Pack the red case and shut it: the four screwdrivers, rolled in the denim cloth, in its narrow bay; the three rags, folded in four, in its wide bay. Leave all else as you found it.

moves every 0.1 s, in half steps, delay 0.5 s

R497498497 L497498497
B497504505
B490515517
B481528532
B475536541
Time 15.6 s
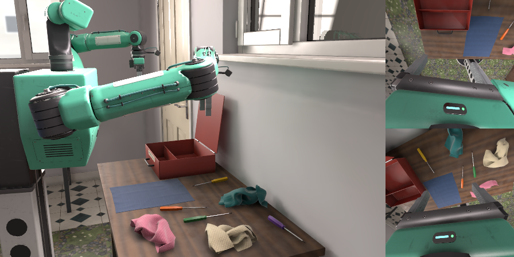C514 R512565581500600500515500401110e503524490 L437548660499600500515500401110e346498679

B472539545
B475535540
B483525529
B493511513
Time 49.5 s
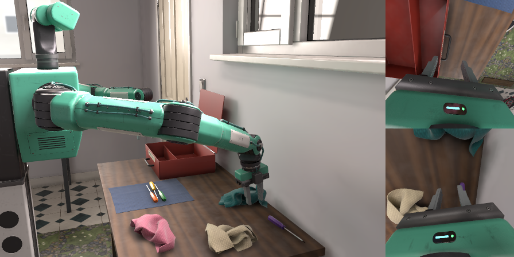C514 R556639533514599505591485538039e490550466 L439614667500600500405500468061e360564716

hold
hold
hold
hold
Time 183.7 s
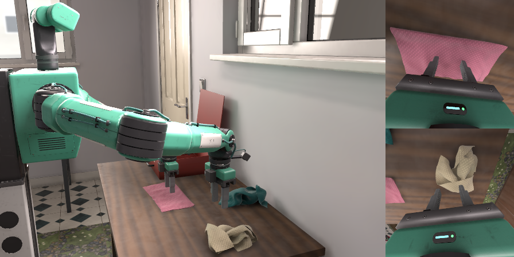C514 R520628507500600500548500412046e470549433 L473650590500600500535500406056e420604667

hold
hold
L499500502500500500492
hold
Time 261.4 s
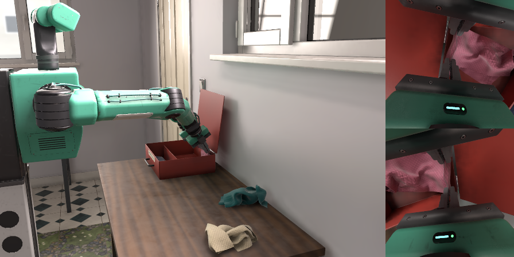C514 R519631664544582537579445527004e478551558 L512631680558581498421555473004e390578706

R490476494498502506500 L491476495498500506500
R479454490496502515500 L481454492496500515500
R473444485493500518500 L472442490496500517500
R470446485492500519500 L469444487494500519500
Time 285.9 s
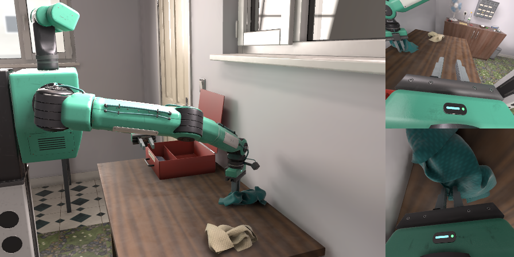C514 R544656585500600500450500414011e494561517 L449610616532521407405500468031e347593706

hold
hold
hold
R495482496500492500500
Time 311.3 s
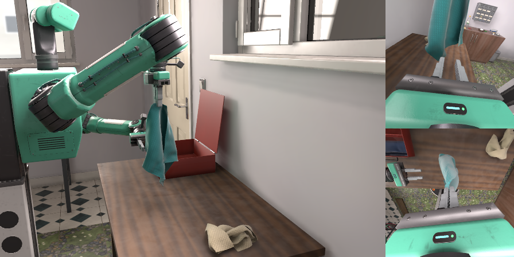C514 R468556571500600500551500414002e481496480 L449607603532518407405500468028e352599702

R500498497 L503494447496524499500
L501494449496524499500e560528475
L500496450497518500500
L502496457500508500500
L501496462
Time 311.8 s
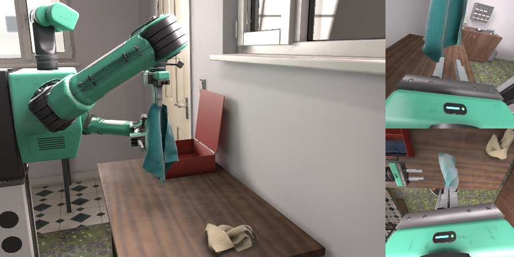C514 R468556571500600500551500414002e481496480 L449607600527517405404500473025e354600702

L500498463
L500498469
L499498476500500500500
L497498485
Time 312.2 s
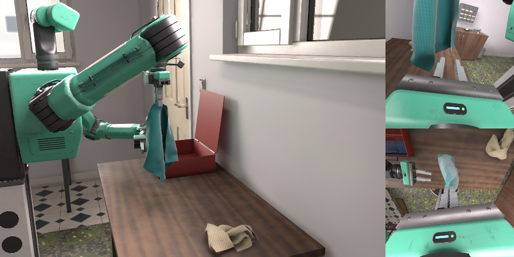C514 R468556571500600500551500414002e481496480 L450606589512514402401500488025e366607696

hold
hold
hold
hold
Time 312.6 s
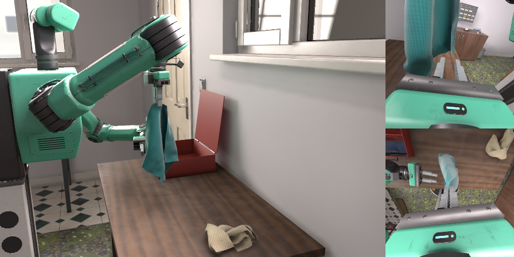C514 R468556571500600500551500414002e481496480 L451606582512514402401500488025e371610693

hold
L500500500
hold
hold
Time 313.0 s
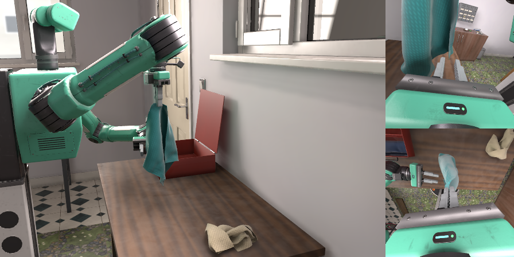C514 R468556571500600500551500414002e481496480 L451606581512514402401500488025e372610693

hold
hold
hold
hold
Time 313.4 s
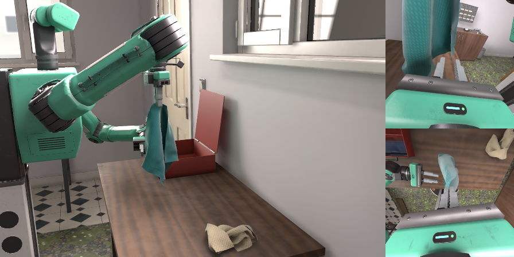C514 R468556571500600500551500414002e481496480 L451606581512514402401500488025e372610693

hold
hold
hold
hold
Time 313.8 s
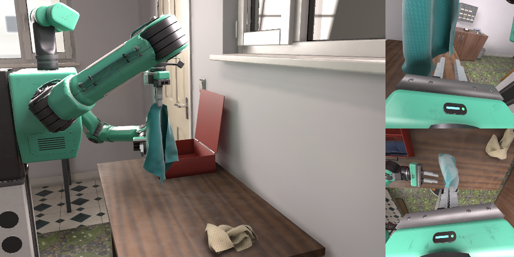C514 R468556571500600500551500414002e481496480 L451606581512514402401500488025e372610693

L498496487
L498492477500500500497
L499490473
L500492472e522502492
L500496472e523502491
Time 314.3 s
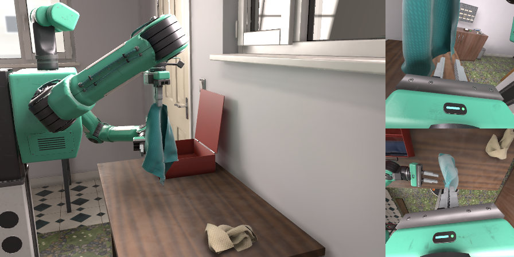C514 R468556571500600500551500414002e481496480 L451606581512514402401500488025e372610693

L502498473500500500496
L499498476
L500500482
L498500490
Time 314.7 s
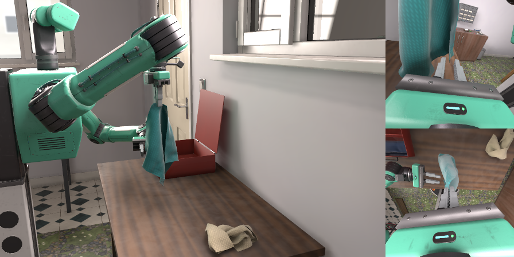C514 R468556571500600500551500414002e481496480 L451605577512514402401500488022e374611691

hold
L498498499
L498498499501500498493
hold
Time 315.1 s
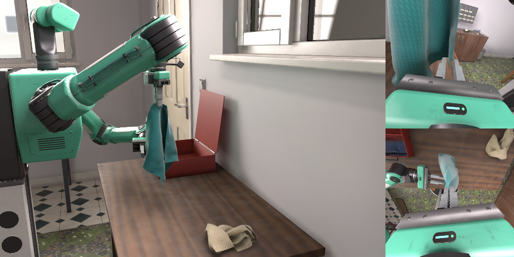C514 R468556571500600500551500414002e481496480 L452605572512514402401500488018e378612689

L498498499500500500500
hold
L498500499
L498500499500500500497
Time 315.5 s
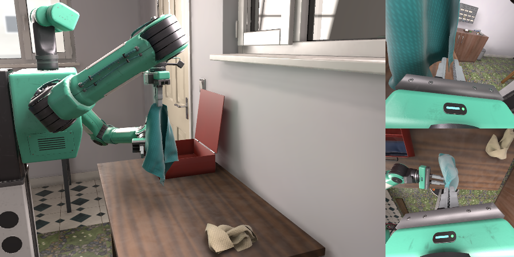C514 R468556571500600500551500414002e481496480 L452605571512514402401500488018e379612689

hold
L498498499500500500495
hold
hold
hold
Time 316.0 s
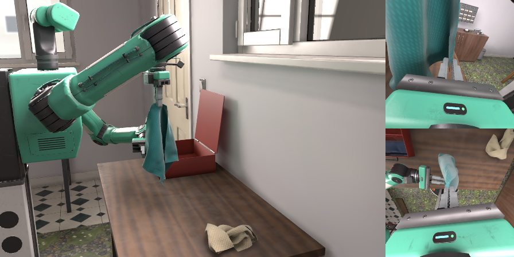C514 R468556571500600500551500414002e481496480 L452605570512514402401500488011e379612689

hold
R497504495503490500500 L497494516510498501500
R496508492504482501500 L494488535519494503500
R498510490507478501500e504516483 L494484542523494504500
R498512490507476501500 L494482542523494504500
R495514488506476502500 L495480540523492504500
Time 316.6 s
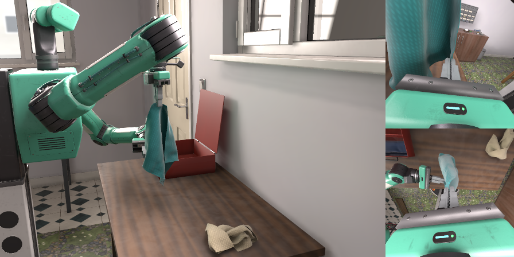C514 R468556571500600500551500414002e481496480 L452605570512514402401500488002e379612689

R496516486507476501500 L495478540525492505500
R498516487507474501500 L496474539527494505500
R498518487507474501500 L496470536527494505500
R498520487511476499500 L496466536526492506500
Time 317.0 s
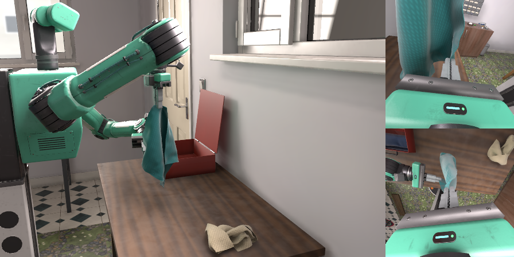C514 R468558570500600503561503421002e482498477 L451603577515526404401500485002e379604696

R496522486514476499500 L493460536528492508500
R496522486516476500500 L493454533528494508500
R496524483514474502500 L496450533528494508500
R497524485514474502500e494534461 L497450529529494509500e540438508
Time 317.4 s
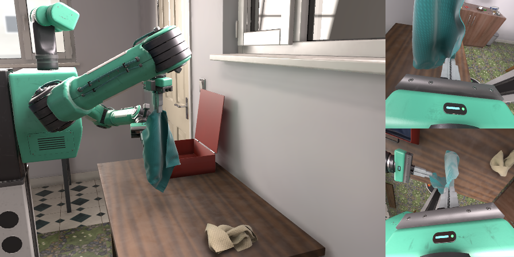C514 R467562567498600508575507434002e483504472 L450599586519544412402500479002e380591703

R497524485516476500510 L495450522529494509500
R497522485520476498507 L498450512529494509500
R499518486524476499511 L500454500528496508500
R500516487526478501500 L503456490528500508500
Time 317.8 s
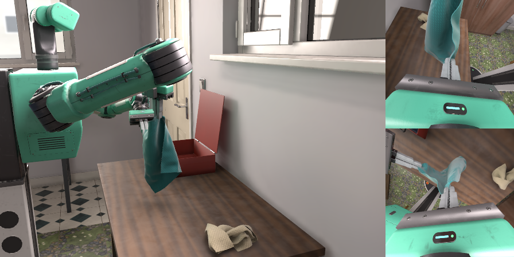C514 R467567565496598517586512450002e483512464 L449590595521562425404500473002e384579708

R500516487528480500516 L504458485526500509500
R501518483530480499500 L506462484523500509500
R501522477531482497500 L504466483520500507500
R502526473534484497500 L504466483519500506500
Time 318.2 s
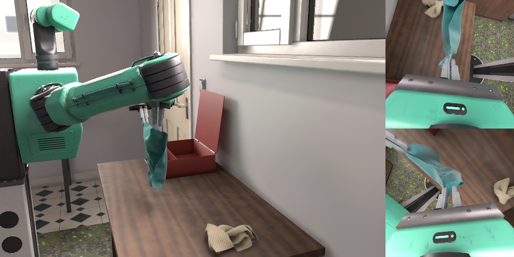C514 R467573562491596528594517470009e482520454 L449580600519579442405500468002e394566708

R504530467534484497500 L504468483516500506500
R506532465532486496500 L503470481516500506500
R504534467532486496500 L504474483517500504500
R502534473531484497500 L503478484516500506500
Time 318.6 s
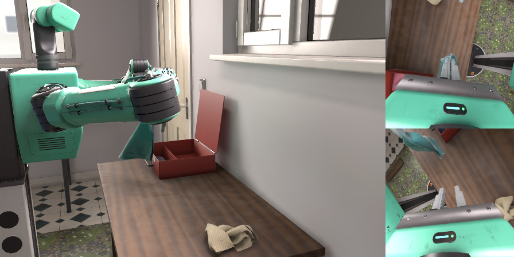C514 R468577558485588545597522490026e476532441 L451571598514590459405500468002e411554701

R503534481529484496500 L502480486516500506500
R499532492529488496500 L502482488515500504500
R497530497531492497500 L501486493510500503500
R496530499528494498500 L501488493509500502500e511468481
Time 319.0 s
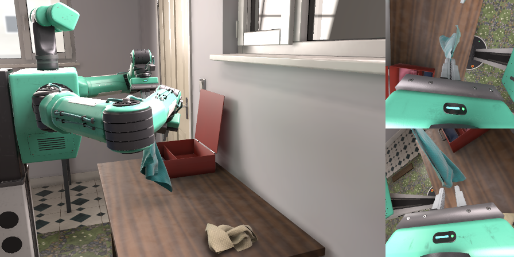C514 R469584551480574564598520507026e462543425 L452564594510596472405500468002e422544693

R497530500528496498500 L499488492509500502500e508460481
R496530502528496498500 L498488493510500503500e508462481
R497530500527496499500 L500490494510500503500e507466482
R496528502525496498500 L500492494509500502500e504464483
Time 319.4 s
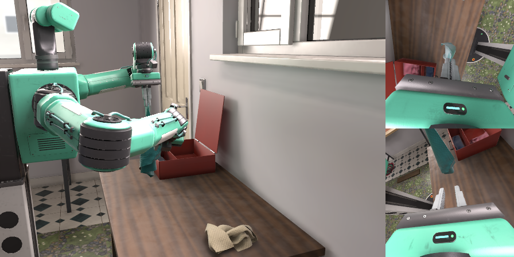C514 R470592547474558577597514522026e453549418 L454560591505599484405500468002e430536685

R496526502524498499500 L498494496507500501500e502466486
R494526500523498498500 L497494497506500502500e500470487
R493522502521496497500e499540507 L497496497506500502500e500474487
R496514502514498499500e498534506 L497498500504500501500e501484490
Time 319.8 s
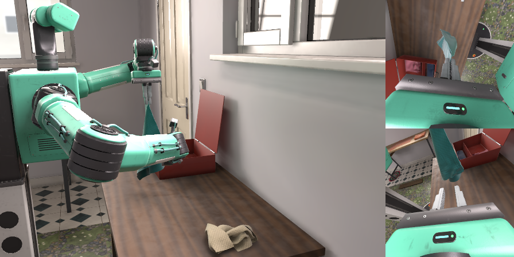C514 R470599546471540587596508528026e450554416 L454558589503600492405500468002e432528681

hold
hold
hold
hold
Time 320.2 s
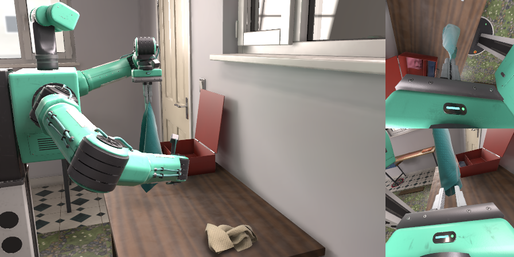C514 R470605546470525592595503531026e450560417 L455557588501600497405500468002e432520677

hold
R496498502
R496498505 L496498502
hold
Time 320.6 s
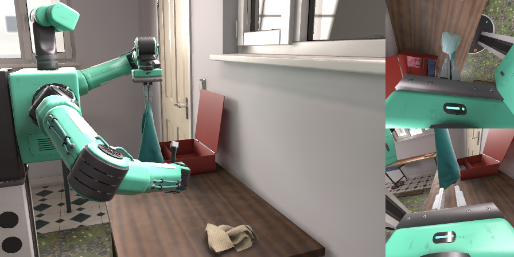C514 R469608546469517593595500532026e449564417 L455556587500600500405500468002e432518676

hold
hold
hold
hold
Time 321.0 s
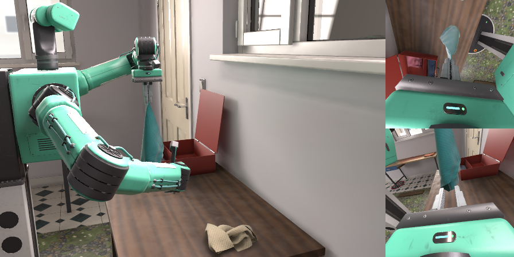C514 R469608546469517593595500532026e449564417 L455556587500600500405500468002e432518676

hold
hold
hold
hold
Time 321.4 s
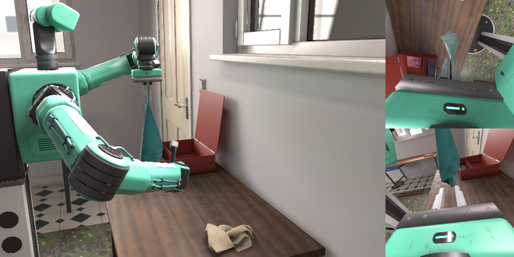C514 R469608547469517593595500532026e449564417 L455556587500600500405500468002e432518676

hold
hold
hold
hold
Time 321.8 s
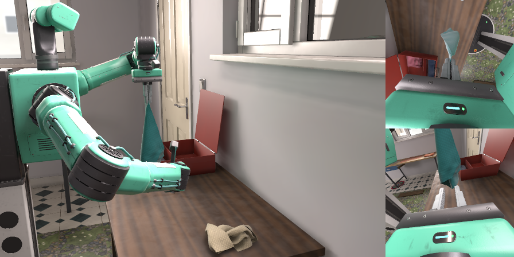C514 R469608547469517593595500532026e449564417 L455556587500600500405500468002e432518676

hold
hold
hold
hold
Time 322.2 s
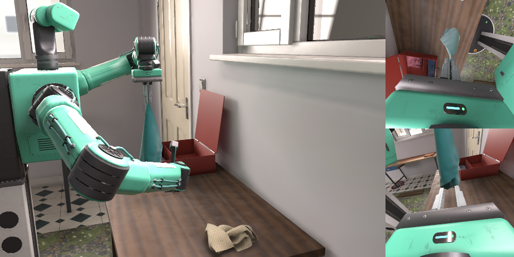C514 R469608547469517593595500532026e449564417 L455556587500600500405500468002e432518676

hold
hold
hold
hold
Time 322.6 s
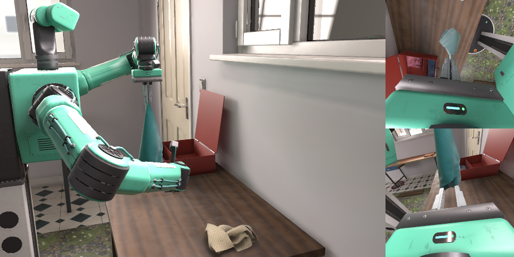C514 R469608546469517593595500532026e449564417 L455556587500600500405500468002e432518676

hold
hold
hold
hold
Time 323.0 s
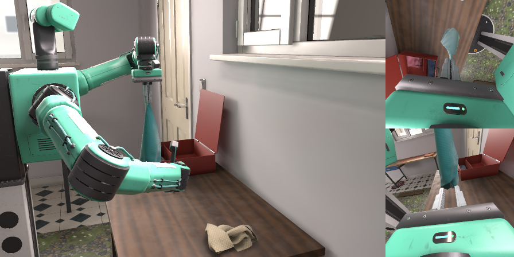C514 R469608546469517593595500532026e449564417 L455556587500600500405500468002e432518676

hold
hold
hold
hold
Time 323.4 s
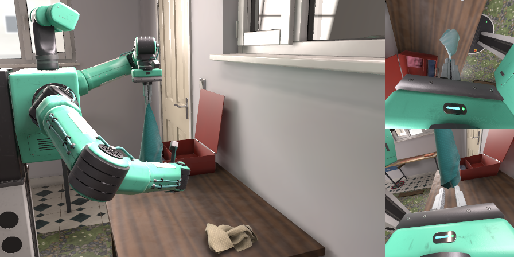C514 R469608547469517593595500532026e449564417 L455556587500600500405500468002e432518676

hold
hold
hold
hold
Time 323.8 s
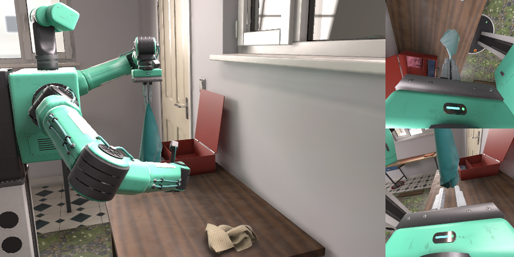C514 R469608547469517593595500532026e449564417 L455556587500600500405500468002e432518676

hold
hold
hold
hold
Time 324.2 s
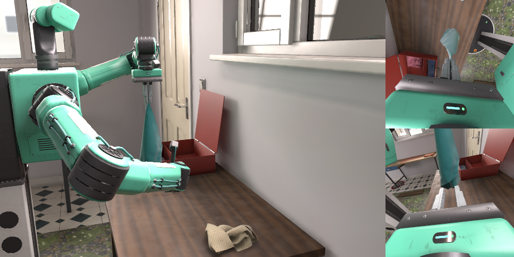C514 R469608547469517593595500532026e449564417 L455556587500600500405500468002e432518676

hold
hold
L497498503500504500500
R497498503500498500497 L499498502500510500500
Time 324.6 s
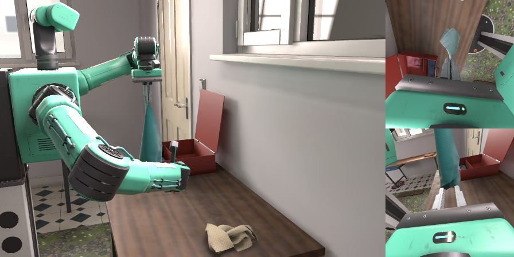C514 R469608547469517593595500532026e449564417 L455556587500600500405500468002e432518676

Re502512504 L499498502500514500500
R497498503500498500500 L499498502500516500500
R497498503 L499498502500518500500
R499498504500498500500e502512504 L499498502500520500500
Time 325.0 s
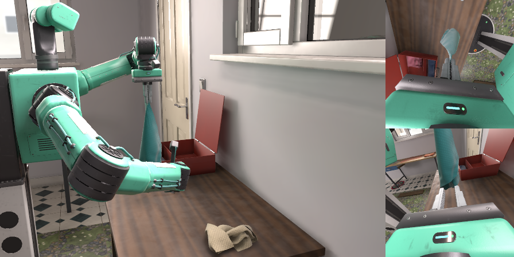C514 R469608546469517593595500532026e449564417 L455556587500600500405500469002e432518676

R499498504e499518504 L499500502500522500500
R499498504500498500500e500516506 L500500503500522497500
R498498506e503514505 L500498503500524497500e496490502
R498498506500496500500e503514505 L499498502500526500500e490476502
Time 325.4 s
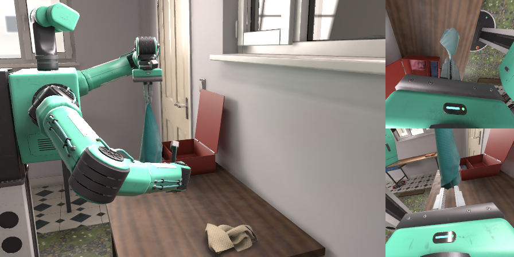C514 R469608547467517593594500533023e449565418 L455556587500600500402500479002e433519676

R496498505e505512507 L499498502500526500500
R498498506501498498500e503512505 L499498502500526500500
R498500506501498498500e502516507 L502500501500528500500
R498498506500496500500e504516508 L502498501500530500500
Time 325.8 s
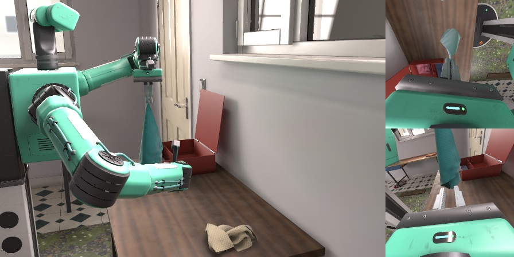C514 R470607548466517592594500535023e449568418 L456556588500600500400500496002e433520676

R498498506e504516508 L500498503498530499500
R498498506500498500500e504514508 L500498503498532499500
R496498507500496500500 L499498502500532500500e498492499
R496498507500496500500 L500498500501532498500e493476499
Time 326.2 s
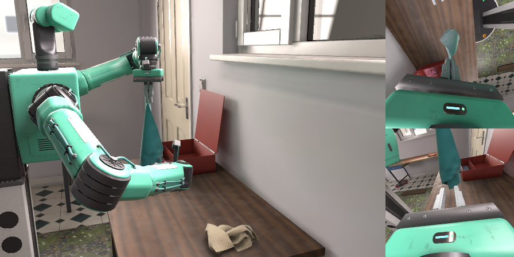C514 R469608549464516592593500537023e450570419 L456556588500600500401500517002e432518676

R498498506500496500500 L502498501500532497500
R496498507500496500497 L502498501498534499500e501504498
R498498509 L502498501500534500500
R498498509500496500500 L502498501500534500500
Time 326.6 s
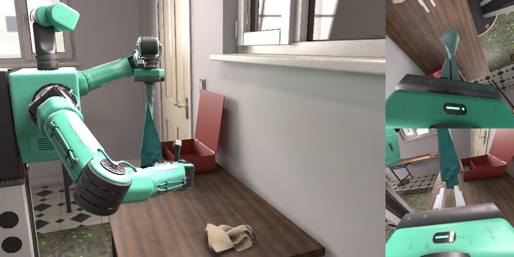C514 R470607550461516591592500539023e450573420 L457556588500600500408500540002e433521676

R496498507 L502500501500536500500
R495498509501496498500 L500500503500536500500
R495498509501496498500 L499498502500536500500e497492500
R496498507 L500498500500532497500e492476501
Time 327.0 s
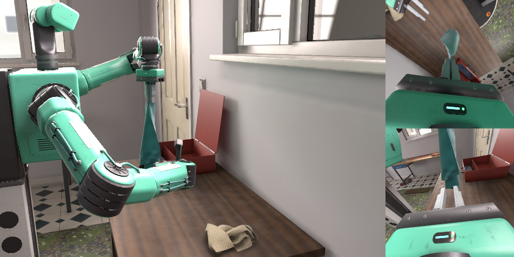C514 R469608551459516590591500542020e451575422 L458556588500600500422500562002e433518676

R496498505500498500500 L499496502500518497500
L497498503500506500500
hold
hold
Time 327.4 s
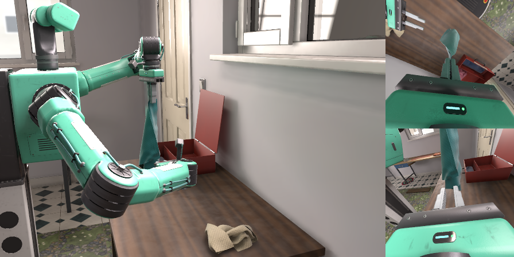C514 R469607553456516588589500545020e453576424 L459556588500600500442500581002e434521675

R497498500 L497498500
L497498500500506500500
R496498505500498500500 L497498500500520500500
R496498507 L500498500498530499500e502506501
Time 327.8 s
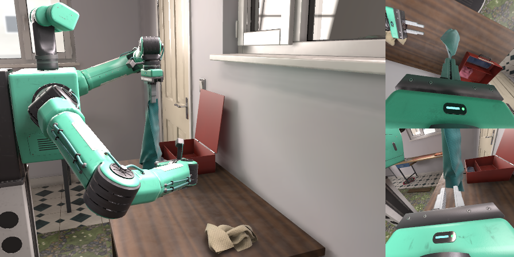C514 R469607554455516588589500546020e454577425 L459556588500600500452500588002e433518676

R495498509500498500500 L503498503498534499500
R495498509500496500500 L500498503500536500500
R495498509500496500500 L500500500500536500500
R495498509 L503500500501534498500e501494496
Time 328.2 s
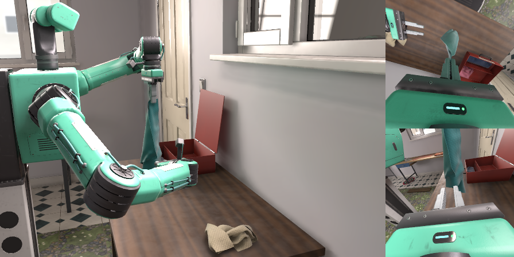C514 R469607553455516588589500546020e454577425 L459556588500600500455500589002e433518675

R495498509500498500500 L502498501501534498500
R495498509500496500500 L499496502498534499500
R495500509500496500500 L500500500498532499500
R495500509500496500497 L502500501500530500500e503502497
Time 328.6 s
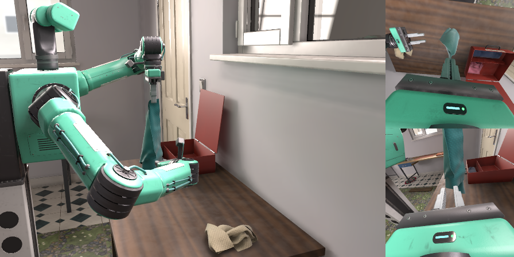C514 R469607555452515587588500548020e455578426 L460556588500600500480500598002e434520675

R495498509 L500498500500530500500e497486497
R495498509500498500500 L498496499500530500500e494478498
R495498509 L500498500500530500500
R496498507500498500500 L500498500498528499500
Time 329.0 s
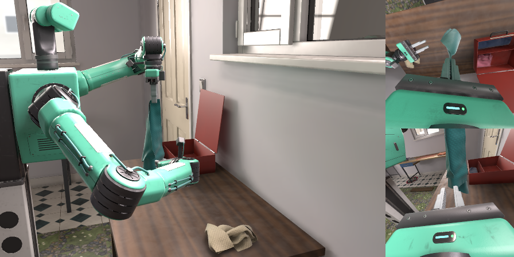C514 R468607557451515586587500550020e456579428 L461556587500600500507500600002e434520675

R496498507500496500500 L502498501498526499500
R496498507 L502498501500526500500
R496498507 L500500500500524500500
R495498506502498501500 L498500499501524498500
